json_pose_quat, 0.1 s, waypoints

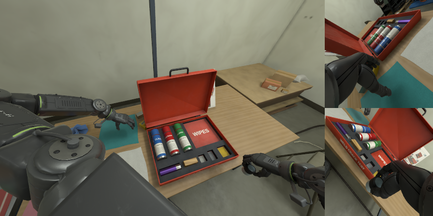R 443 -178 136, 0 -1 -100, 40 92 -1, 28, tips 13 18 104, 18 59 106, 3 59 105, -11 53 102, -23 55 92. L 289 437 97, -1 0 -100, -68 73 0, 70, tips 12 2 104, 18 -80 106, 3 -80 106, -10 -81 102, -23 -82 89. Base. Head 35 46. Camera 118 48 645, 57 40 -72, 58 -82 0
{"right": {"position": [0.443, -0.178, 0.136], "rotation": [0.000, -0.204, -0.979, 0.004], "gripper": 0.028, "thumb": [0.013, 0.018, 0.104], "index": [0.018, 0.059, 0.106], "middle": [0.003, 0.059, 0.105], "ring": [-0.011, 0.053, 0.102], "little": [-0.023, 0.055, 0.092]}, "left": {"position": [0.289, 0.437, 0.097], "rotation": [0.003, 0.365, -0.931, 0.000], "gripper": 0.070, "thumb": [0.012, 0.002, 0.104], "index": [0.018, -0.080, 0.106], "middle": [0.003, -0.080, 0.106], "ring": [-0.010, -0.081, 0.102], "little": [-0.023, -0.082, 0.089]}, "base": [0.000, 0.000, 0.000], "head": [0.618, 0.798]}

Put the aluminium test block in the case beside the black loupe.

{"right": {"position": [0.430, -0.072, 0.120], "rotation": [-0.001, -0.121, -0.993, 0.000], "gripper": 0.014, "thumb": [0.015, 0.039, 0.098], "index": [0.017, 0.045, 0.102], "middle": [0.003, 0.052, 0.102], "little": [-0.023, 0.054, 0.092]}, "left": {"position": [0.365, 0.493, 0.091], "rotation": [0.000, 0.518, -0.855, 0.001], "index": [0.018, -0.081, 0.106]}, "base": [0.000, 0.000, -0.001], "head": [0.606, 0.797]}
